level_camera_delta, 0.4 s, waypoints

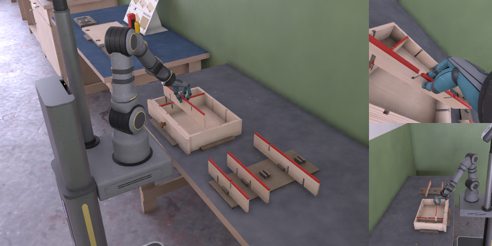R -34 791 1463, 8 100 1, 95 -7 32, 2, tips 13 29 105, 20 41 105, 5 45 105. Base. Camera 1778, -2 53 85, 100 4 0

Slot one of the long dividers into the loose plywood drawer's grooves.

R501510501498505505498t504512496i497493498m500497499 B500500500
